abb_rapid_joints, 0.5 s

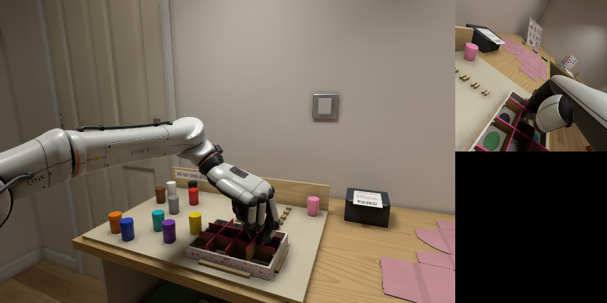R joints 12 4 89 -73 94 54, 546 -270 64, 0 -14 -99, 1 -99 14, 0, tips 22 58 176, 33 76 177, 9 76 177, -14 61 79, -31 59 72. Torso joints 143. Base. Camera -26 -471 410, 88 42 -22, 43 -90 -2
MoveAbsJ [12.4,3.7,89.1,-73.1,94.2,54.2], vmax, fine, tool0;
g_MoveTo 0.0;
Set_thumb [21.7,58.4,176.0];
Set_index [33.2,76.3,177.2];
Set_middle [9.3,75.8,177.0];
Set_ring [-14.1,61.2,79.4];
Set_little [-31.0,59.2,71.9];
Set_torso [143.0];
Set_base [0.0,0.0,0.0];

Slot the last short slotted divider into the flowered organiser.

MoveAbsJ [12.8,3.8,90.5,-72.0,92.6,55.5], vmax, fine, tool0;
Set_thumb [25.5,90.7,161.8];
Set_index [30.4,63.2,172.0];
Set_middle [7.8,61.9,169.8];
Set_ring [-14.4,60.9,79.6];
Set_little [-30.4,59.2,72.0];
Set_base [0.0,0.1,0.0];
